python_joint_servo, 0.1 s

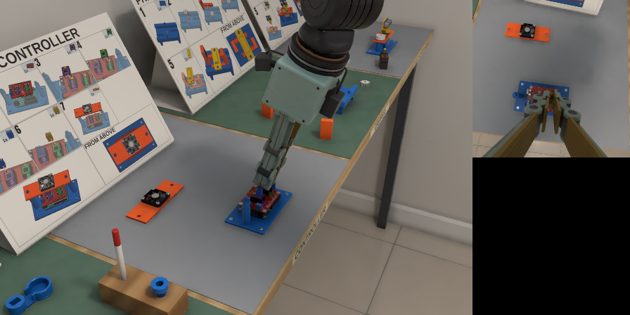R joints 22 55 83 16 26 -35, 976 -335 65, 31 0 -95, 0 -100 0, 8. Torso joints 197. Camera 661 365 587, 40 -74 -54, -88 -47 -1
arm.servo_j([0.379, 0.966, 1.447, 0.271, 0.452, -0.608])
arm.gripper.move(0.008)
torso.move(0.197)

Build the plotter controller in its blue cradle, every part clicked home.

arm.servo_j([0.379, 0.967, 1.447, 0.271, 0.451, -0.608])
arm.gripper.move(0.018)
